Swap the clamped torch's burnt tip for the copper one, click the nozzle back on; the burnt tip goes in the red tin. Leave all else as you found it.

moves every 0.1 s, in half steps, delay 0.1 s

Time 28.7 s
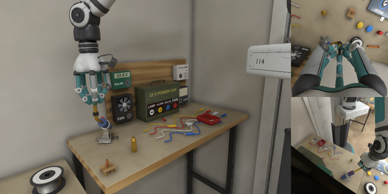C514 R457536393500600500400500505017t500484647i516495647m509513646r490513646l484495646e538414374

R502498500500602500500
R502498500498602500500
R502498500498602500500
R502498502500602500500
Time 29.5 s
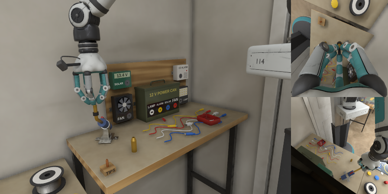C514 R457536393500600500502500600017t500484647i516495647m509513646r490513646l484495646e538414374

R502496500500602500500
R502498500500602500500
R502498500500602500500
R502498500500602500500
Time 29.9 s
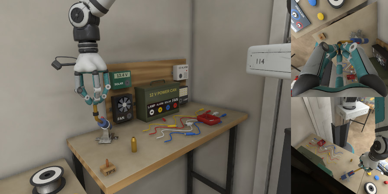C514 R456536393500600500571500570017t500484647i516495647m509513646r490513646l484495646e538414374

R502498502500602500500
R504498502500602500500
R504498500500576500500
R502498500502534500500
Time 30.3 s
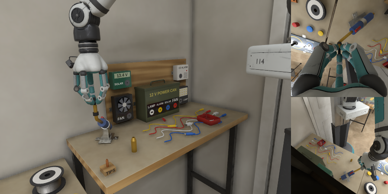C514 R457536393500600499600500503017t500484647i516495647m509513646r490513646l484495646e538414374

hold
hold
Ri499500500
Rt500504500i496501500m498497500r502497500l503501500
R502496500500498500500t500505500i495502500m497496500l504501500
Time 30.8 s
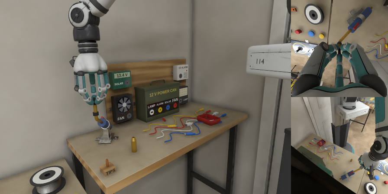C514 R456536393500600500600500495017t500484647i515495647m509513646r490513646l484495646e538414374

Rt500505500i494502499r503496500l505501500
R502496500500496502500t500505500i494502499m497496500r503496500l505501500
R502498500500490502500t500505500i494502500m497495500r503496500l505501500
R502498500500484500500t500506499i493502501r503495499l506502499
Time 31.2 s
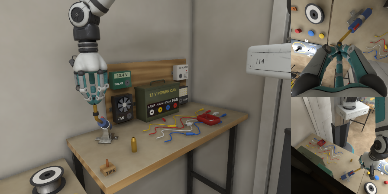C514 R456536393499600500600501498008t500489647i511497648m507510647r493510647l488496647e538414374

R502498500500474500500t500502499m496494501r501498499l506502500
R504500500500460500500t500507495i490503492m494492493r506492494l509503494
R504500500500434500500t500513492i481505485m489485486r511486488l517506488
R502500500500412500500t500516489i477507480m486481481r514482484l522508482
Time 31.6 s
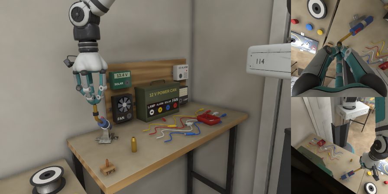C514 R456536393499600500597500523004t500491647i509497649m506508649r493508647l491496648e538414374

R502496500500400500500i477507482r513483486l521508484
R504496502500398500500t500515491m487482484l520508485
R504496502500398500500r513484486
R502496502500398500500
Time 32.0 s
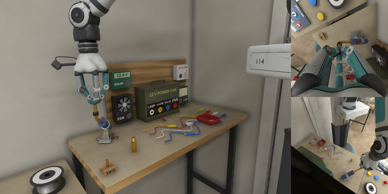C514 R456536393500600500555500583002t500492646i508498647m505508647r494507646l492496647e538414374

R502496502500398500500
R502496502500398500500
R502496502500398500500
R502496502500398500500l519509486
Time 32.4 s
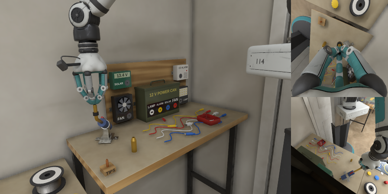C514 R457536393500600500482500598002t500492647i508498647m506508647r494508646l492496647e538414374

R502496502500398500500
R502496502500398502500
R502496502500398502500
R500496502502398500500
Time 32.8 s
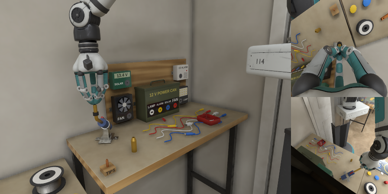C514 R457536393499600500418500558002t500492646i508498647m506508647r494508646l492497647e538414374

R500496502502398500500
R500496502500398500500
R500496502500398500500
R500496502500398500500
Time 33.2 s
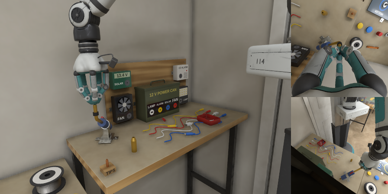C514 R457536393500600500401500484002t500492647i508498647m506508647r494508646l492497647e538414374

R500496502500398502500t500514491i477506483m486482484r513485487
R500496500500398502500
R500496500500398500500
R500496500500398500500
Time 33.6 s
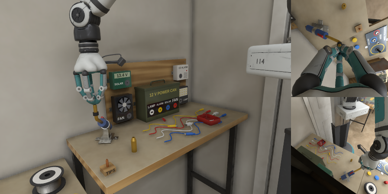C514 R457536393500600500440500420002t500492646i508498647m506508647r494508646l492497647e538414374

R500496500500396500500
R502496500500396502500
R502496500500398502500
R502496500500398500500
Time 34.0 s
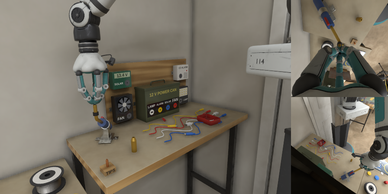C514 R457536393500600500514500401002t500492646i508498647m506508647r494508646l492497647e538414374

R502498500500398500500
R502498500500398500500
R502496500500398500500
R502498500500426500500
